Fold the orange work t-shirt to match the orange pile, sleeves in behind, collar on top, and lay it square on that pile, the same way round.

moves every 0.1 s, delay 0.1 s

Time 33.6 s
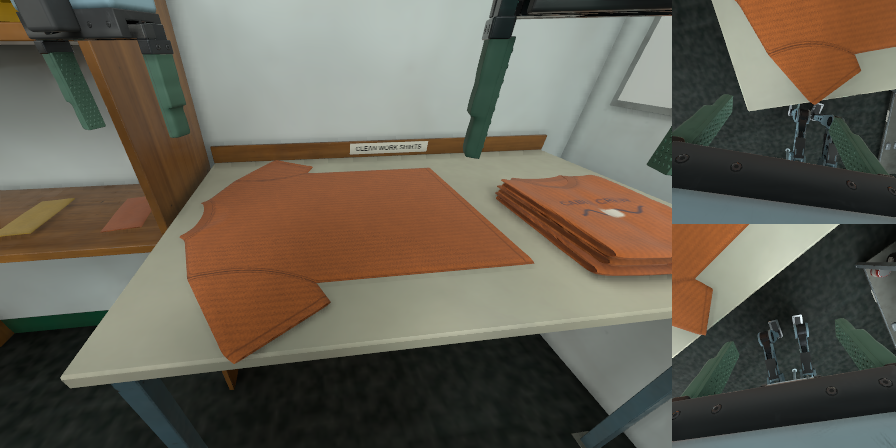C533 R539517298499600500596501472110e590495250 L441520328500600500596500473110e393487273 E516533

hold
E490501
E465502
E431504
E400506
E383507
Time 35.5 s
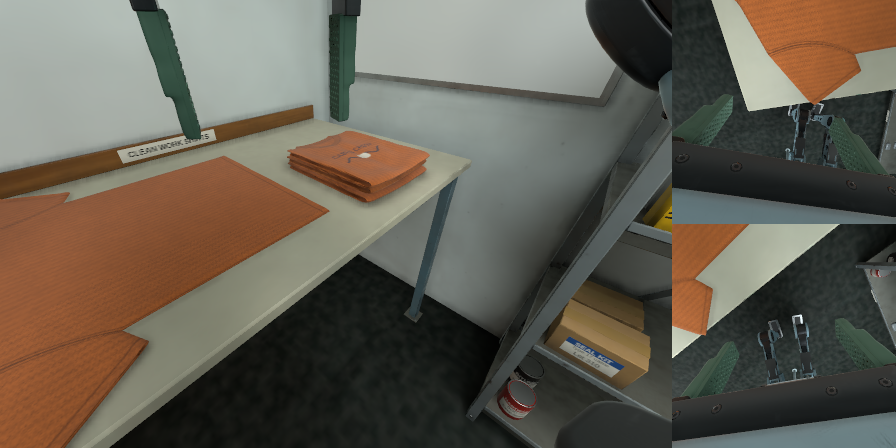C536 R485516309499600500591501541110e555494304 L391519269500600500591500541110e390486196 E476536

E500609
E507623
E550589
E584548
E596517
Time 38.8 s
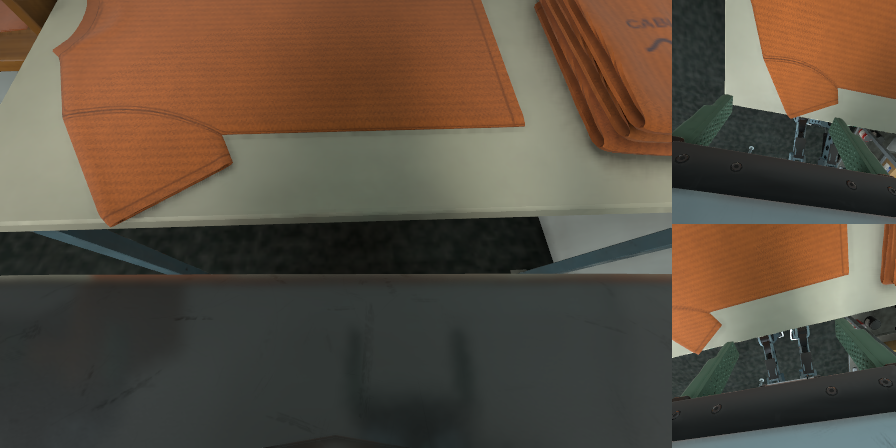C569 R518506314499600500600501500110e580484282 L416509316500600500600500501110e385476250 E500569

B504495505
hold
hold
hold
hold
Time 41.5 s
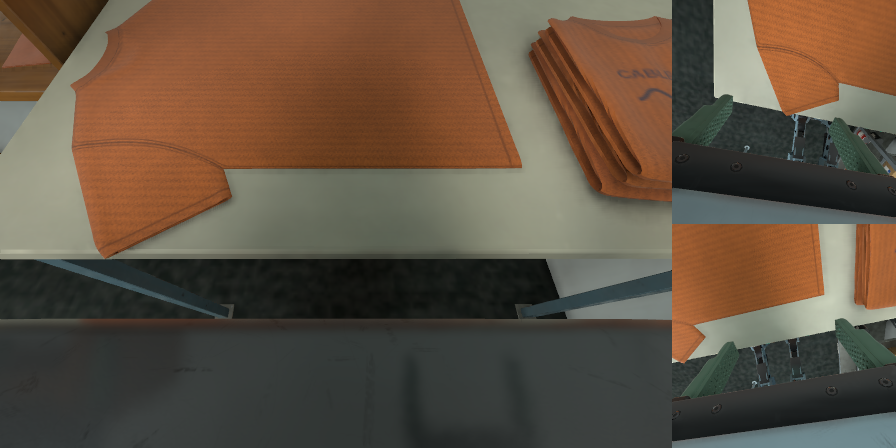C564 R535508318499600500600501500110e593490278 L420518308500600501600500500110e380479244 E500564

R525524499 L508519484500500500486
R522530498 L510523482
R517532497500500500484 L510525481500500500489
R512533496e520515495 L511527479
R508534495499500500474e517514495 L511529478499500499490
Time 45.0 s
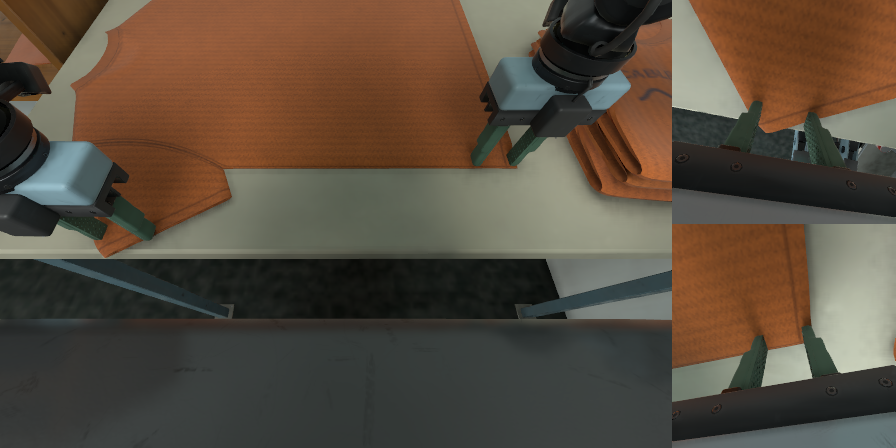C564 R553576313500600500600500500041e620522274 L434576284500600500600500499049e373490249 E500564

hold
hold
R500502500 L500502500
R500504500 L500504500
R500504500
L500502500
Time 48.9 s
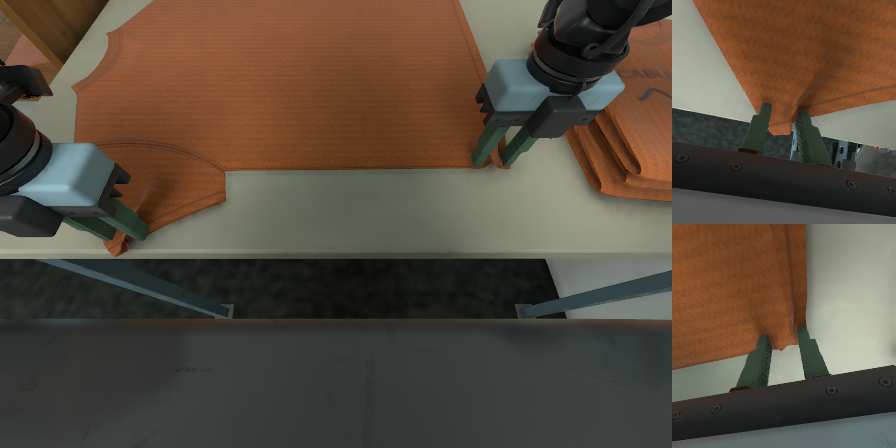C564 R552576313500600500600500500030e619521275 L434576285500600500600500500029e373490249 E500564

R497503500
R498503500499500501494 L499502500500501500493
R497503500
R497503500500500500493 L500502500500500501494
R497504500
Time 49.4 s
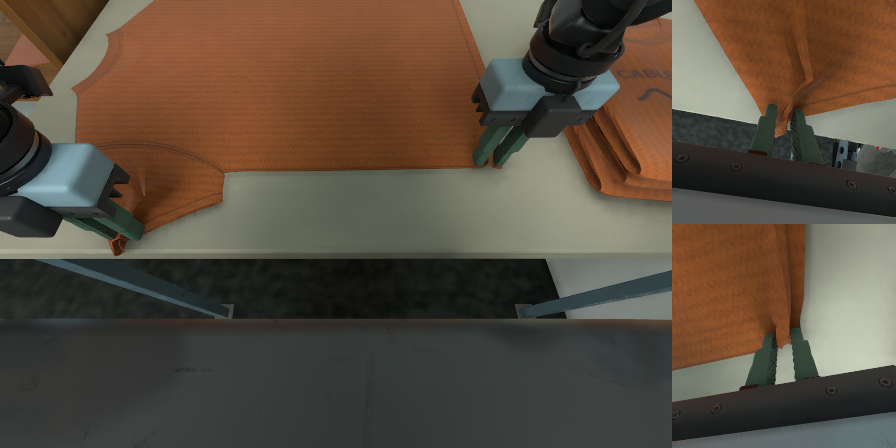C564 R551576313500600500600500500012e619521276 L434576285500600500600500500012e373490249 E500564

R497504500500500500496 L499502500499500500496
R497503500
R497503500 L499502500500500500495
R497503500
R497503500
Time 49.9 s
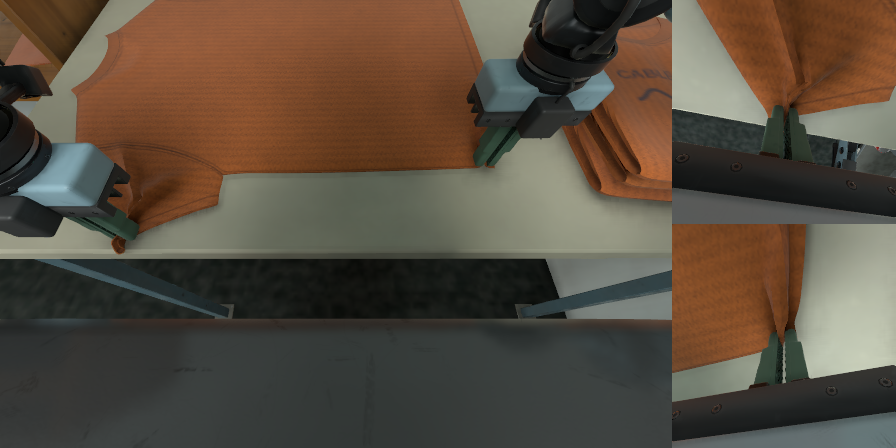C564 R550576313501600501600499500005e618521277 L434576285500600500600500500004e373490249 E500564

hold
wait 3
E502496
E511477
E523451
E532432
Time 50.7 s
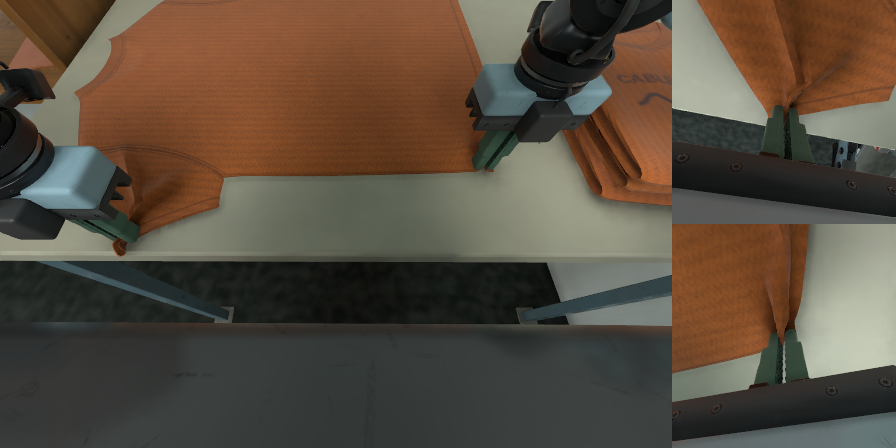C562 R550576312501600501600500499005e618521275 L434577285500600501600500499004e373490250 E501563

E531434
E521455
hold
hold
hold
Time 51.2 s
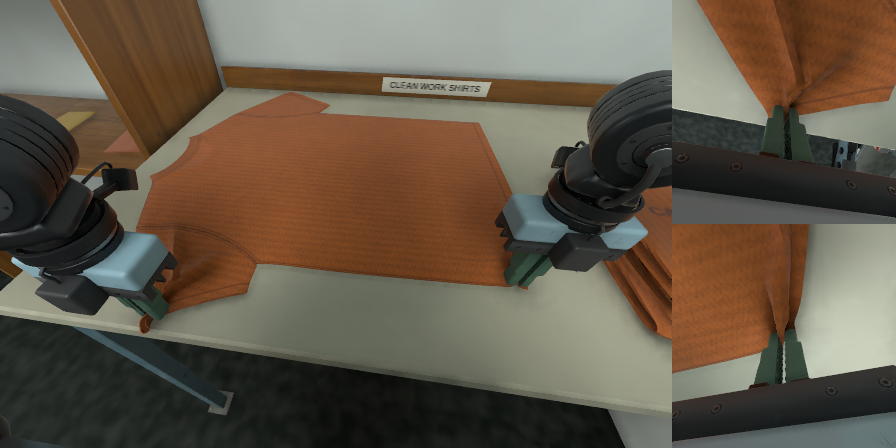C546 R560581300501600501599500486005e622526255 L441581289500600501599500486004e376495263 E508546

hold
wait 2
R499501501 L500498502e499502501
R499499501 L500493504
R500496502 L501488506
R501493502500500501495 L501486507
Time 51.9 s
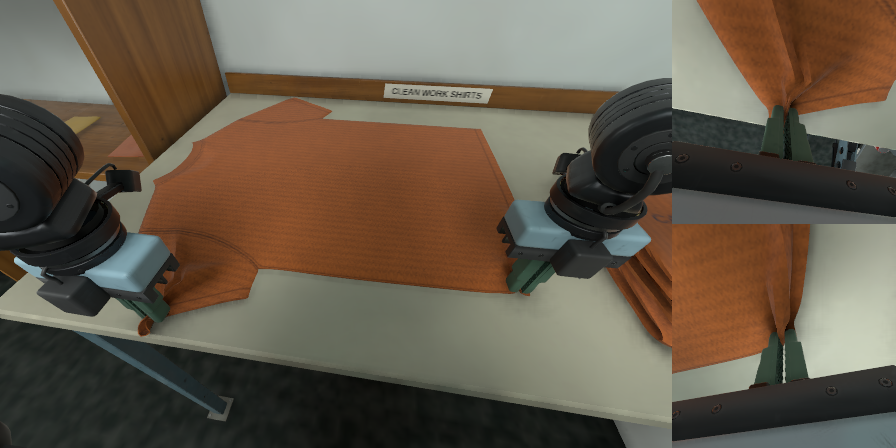C546 R560581300501600500599500485005e622526255 L442580290500600500599500485004e376496263 E509546

R500491503498500501500 L501484509
R500491504497500500500 L502483511
R500491505496500500500 L502482513
R501491505496500501500 L503481515
R502490507496500501500 L503480518
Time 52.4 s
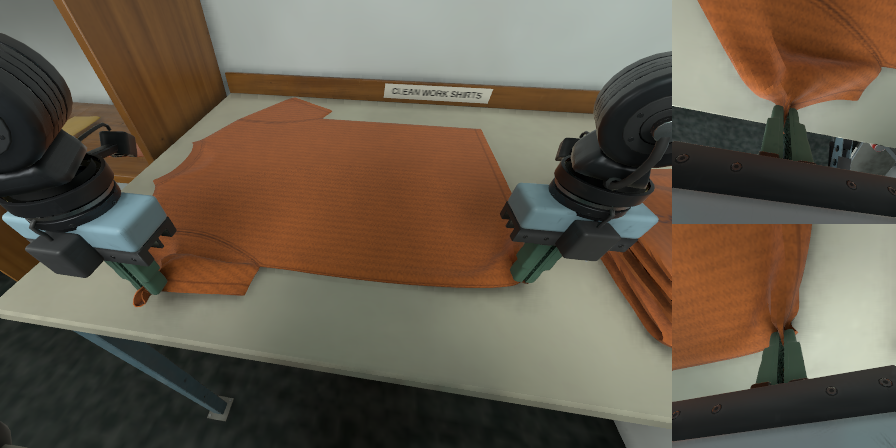C546 R560577302500600496599500485003e620525256 L443571295500600500599500485004e377493262 E509546

R502490508495501501500 L503480519
R501490509495500500500 L503480521
R501490510495500500500 L503479522
R501491511495500500500 L504480523
R502492511495500501500 L504481523
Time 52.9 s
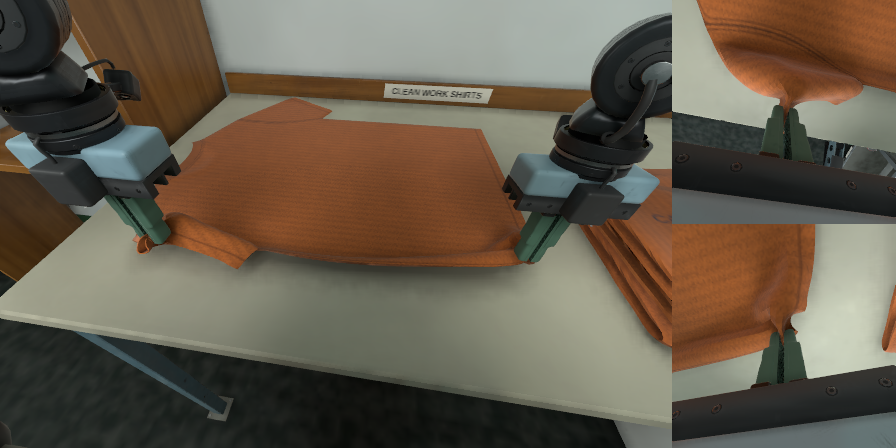C546 R561571306498599487599500485003e617523260 L444560306500600500599500485004e382490264 E509546

R502493511494500501500e489495509 L504482524e508504513
R502493512494500501500 L504483524e507506515
R501494513494500501500 L503485524e509504514
R502494513493500501500 L504484524e509506515
R502495513493500501500 L504486523e510506515
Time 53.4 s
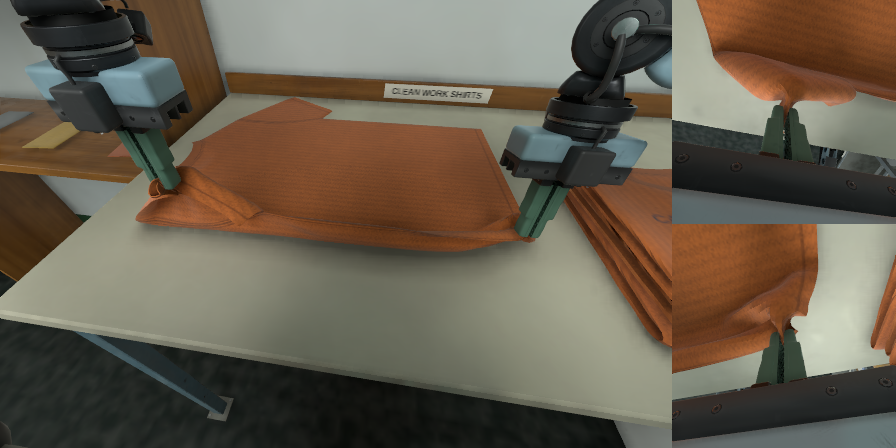C546 R562567313496597477599500485003e611521265 L446550319500600500599500485004e387490270 E509546

R502496513494500500500 L504487523e511505515
R502496512494500500500e483496511 L504488523e511506515
R502497513494500501500e482493510 L503489522e512504513
R502496513495500501500 L503490520
R502497512496500500500 L503491519
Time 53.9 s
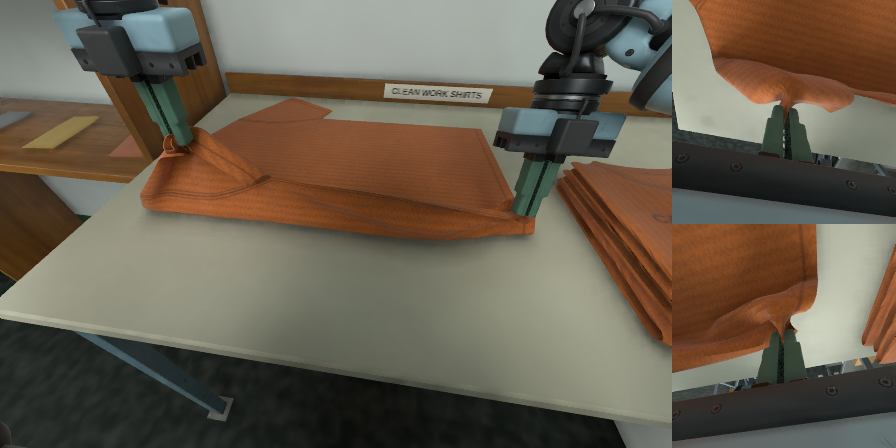C546 R563565320494593464599500485003e602520271 L448543331500600500599500485004e393493278 E509546

R502498510496500500500 L503493517
R501499509497500500500e486500508 L502494515
Re492497504 L501497508
hold
R500500500500500500500 L500500500
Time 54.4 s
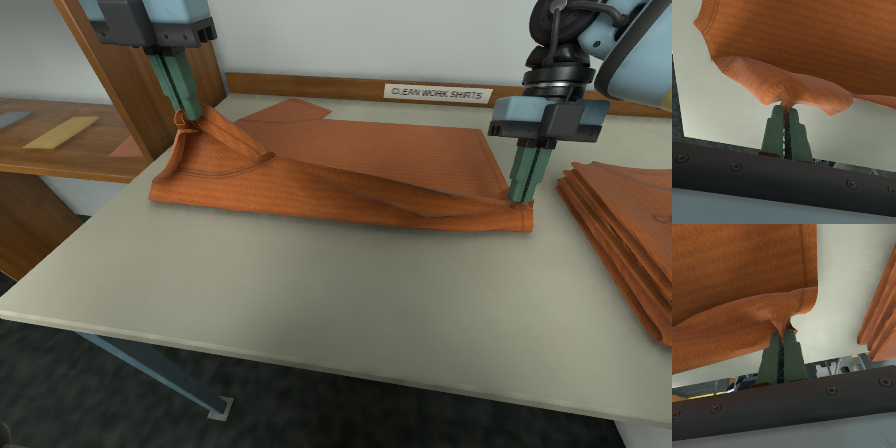C546 R564564325494591459599500485003e595520276 L449540339500600500599500485004e399493281 E509546

hold
R500500500
hold
hold
hold
